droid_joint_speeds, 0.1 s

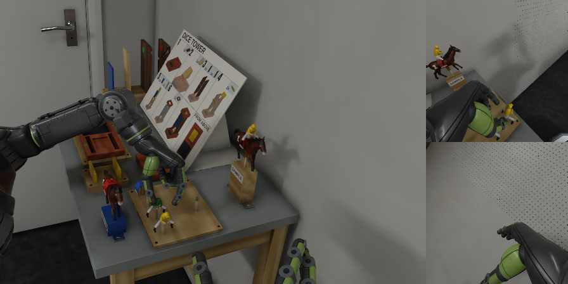R joints 51 21 -35 137 12 -55 119, 414 26 309, 23 96 14, 90 -26 34, 96, tips 15 -12 123, 21 106 124, 4 106 125, -13 107 122, -28 104 102. L joints -44 73 71 115 106 -77 18, 348 396 92, -3 -45 -89, -100 6 0, 17, tips 15 -24 124, 15 -69 125, 6 -43 74, -10 -40 66, -21 -39 60. Torso joints 283. Camera 291 -293 655, 18 84 -51, 98 -15 10

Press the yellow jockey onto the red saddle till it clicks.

[0.00, 0.00, 0.00, 0.00, 0.00, 0.00, 0.00, 0.00, 0.000, 0.000, 0.000, 0.000, 0.000, 0.000, 0.000, 0.000, 0.000, 0.000, 0.000, 0.000, 0.000, 0.000, 0.000, 0.00, 0.04, 0.00, -0.02, 0.00, -0.03, 0.04, 0.82, 0.000, 0.000, 0.000, 0.000, 0.000, 0.000, 0.000, 0.000, 0.000, 0.000, 0.000, 0.000, 0.000, 0.000, 0.000, 0.000]
